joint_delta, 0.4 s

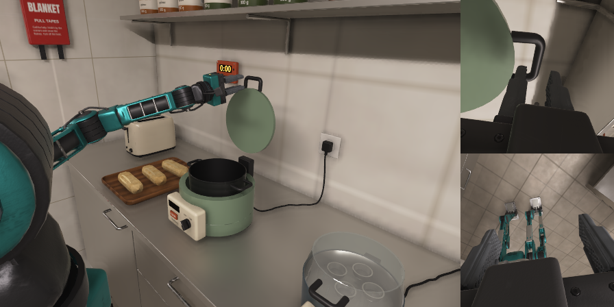R joints 142 28 -126 69 -47 101 -150, 483 -226 374, 0 0 -100, 0 -100 0, 94. L joints 131 72 -118 64 -162 27 -19, 581 695 486, 80 58 16, -12 -11 99, 26. Torso joints 234. Camera 584 -316 628, -2 93 -37, 100 4 2

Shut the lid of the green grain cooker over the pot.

R501500500501500500500500 L438398493303556398502500
